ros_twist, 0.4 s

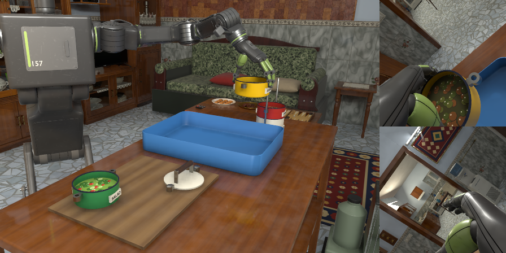R 467 -174 385, 19 97 14, 98 -20 7, 96, tips 15 -12 123, 21 106 124, 4 106 125, -13 107 122, -28 104 102. L 406 602 253, -6 5 -100, -83 -55 2, 96, tips 14 13 122, 22 -113 119, 4 -112 125, -13 -107 121, -28 -103 103. Base. Camera 1311 -52 459, -86 41 -32, 42 91 2

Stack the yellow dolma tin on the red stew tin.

right_twist: {linear: {x: 0.000, y: 0.000, z: 0.000}, angular: {x: 0.00, y: 0.00, z: 0.00}}
right_gripper: {position: 0.096}
right_thumb: {thumb_x: 0.000, thumb_y: 0.000, thumb_z: 0.000}
right_index: {index_x: 0.000, index_y: 0.000, index_z: 0.000}
right_middle: {middle_x: 0.000, middle_y: 0.000, middle_z: 0.000}
right_ring: {ring_x: 0.000, ring_y: 0.000, ring_z: 0.000}
right_little: {little_x: 0.000, little_y: 0.000, little_z: 0.000}
left_twist: {linear: {x: -0.134, y: 0.192, z: 0.046}, angular: {x: 0.00, y: -0.01, z: 0.03}}
left_gripper: {position: 0.096}
left_thumb: {thumb_x: 0.000, thumb_y: 0.000, thumb_z: 0.000}
left_index: {index_x: 0.000, index_y: 0.000, index_z: 0.000}
left_middle: {middle_x: 0.000, middle_y: 0.000, middle_z: 0.000}
left_ring: {ring_x: 0.000, ring_y: 0.000, ring_z: 0.000}
left_little: {little_x: 0.000, little_y: 0.000, little_z: 0.000}
cmd_vel: {linear: {x: 0.000, y: 0.000}, angular: {z: 0.000}}
